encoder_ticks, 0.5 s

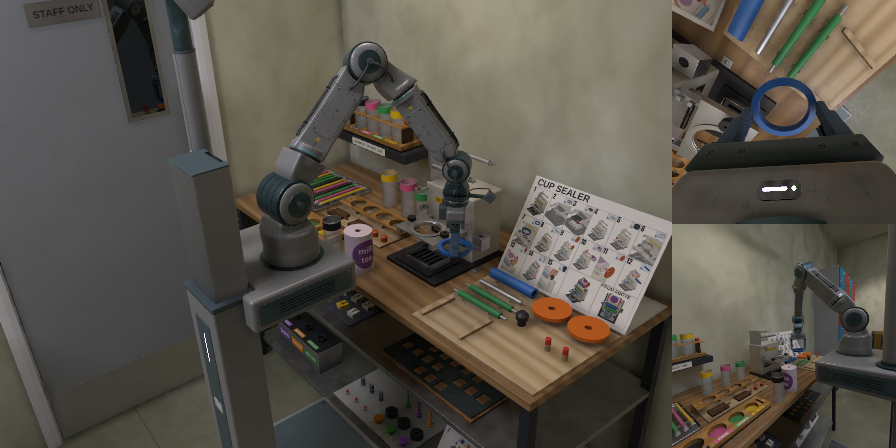R joints -4 38 -33 116 35 35 -5, 476 -167 927, -1 0 -100, -72 -69 1, 91. Torso joints 589. Base. Camera -618 -1255 1785, 49 75 -46, 82 -57 -7
1998,2483,1677,3372,2442,2451,1986,91,589,0,0,2048

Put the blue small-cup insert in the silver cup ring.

1793,2476,1660,3349,2432,2484,2210,86,589,0,0,2048
